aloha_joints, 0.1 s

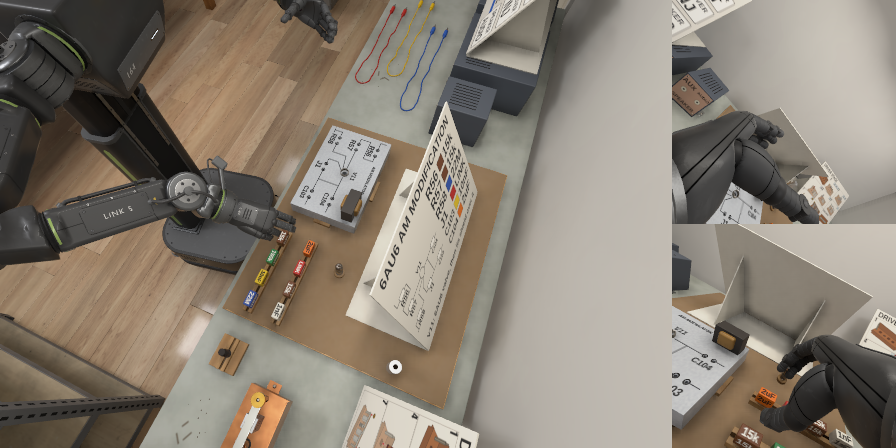R joints 103 78 -124 124 28 -40 94, 508 -286 140, 25 25 -93, 96 -18 21, 44, tips 13 11 104, 20 68 105, 5 68 105, -9 33 56, -18 32 50. L joints 29 55 -32 131 39 -24 129, 491 83 327, 17 -98 12, -97 -14 18, 81, tips 13 10 103, 18 -89 104, 3 -89 105, -11 -90 102, -24 -88 86. Torso joints 767. Base. Camera 714 -563 820, -12 40 -91, 97 23 -2
[0.499, 0.953, -0.563, 2.284, 0.676, -0.416, 2.246, 1.00, 0.013, 0.010, 0.103, 0.018, -0.089, 0.104, 0.003, -0.089, 0.105, -0.011, -0.090, 0.102, -0.024, -0.088, 0.086, 1.802, 1.360, -2.166, 2.165, 0.486, -0.691, 1.638, 0.55, 0.013, 0.011, 0.104, 0.020, 0.068, 0.105, 0.005, 0.068, 0.105, -0.009, 0.033, 0.056, -0.018, 0.032, 0.050, 0.767, 0.000, 0.000, 0.000]

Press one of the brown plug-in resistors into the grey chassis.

[0.499, 0.952, -0.563, 2.283, 0.675, -0.416, 2.246, 1.00, 0.013, 0.010, 0.103, 0.018, -0.089, 0.104, 0.003, -0.089, 0.105, -0.011, -0.090, 0.102, -0.024, -0.088, 0.086, 1.643, 1.339, -2.161, 2.130, 0.255, -0.645, 1.810, 0.55, 0.013, 0.011, 0.104, 0.020, 0.067, 0.105, 0.005, 0.068, 0.105, -0.009, 0.034, 0.056, -0.017, 0.032, 0.050, 0.767, 0.000, 0.000, 0.000]
